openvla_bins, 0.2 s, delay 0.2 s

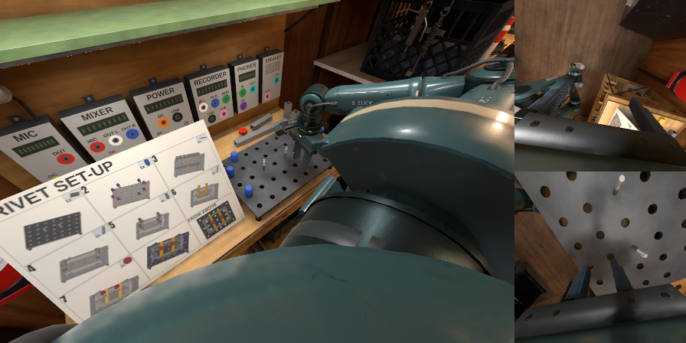R 141 -37 651, 0 67 75, -44 -67 60, 37. L -387 338 152, 0 66 75, -70 -54 47, 110. Base. Head -49 48. Camera 552, 0 -67 -74

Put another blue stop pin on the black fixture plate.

158 115 140 128 138 140 86 128 128 128 128 128 128 255 128 128 128 128 128
